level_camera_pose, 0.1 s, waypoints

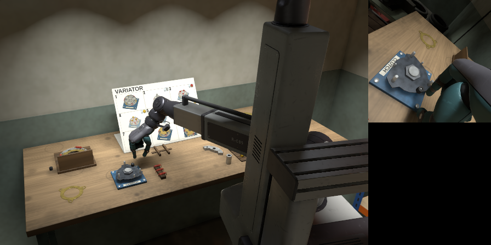R -171 751 1152, 0 100 0, -93 0 -36, 8, tips 15 28 122, 15 68 123, 7 34 80, -8 30 73, -18 31 64. Base. Camera 1674, 1 46 89, 100 -2 0
R457688538500600500407500464008t500500500i500500500m500500500r500500500l500500500 B500500500

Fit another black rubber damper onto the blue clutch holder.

R475687551500600500405500470009i500499500m499503506r499501504l500501505 B500499500
